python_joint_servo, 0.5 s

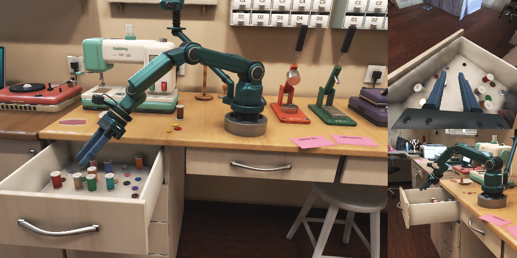R joints 16 68 58 47 11 128, 522 -140 167, 73 -6 -68, -10 -99 -2, 30. Camera 733 558 532, -61 -70 -37, -76 65 3
arm.servo_j([0.271, 1.184, 1.006, 0.820, 0.194, 2.233])
arm.gripper.move(0.030)

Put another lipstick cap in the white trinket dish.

arm.servo_j([0.194, 1.566, 0.676, 0.825, 0.115, 2.246])
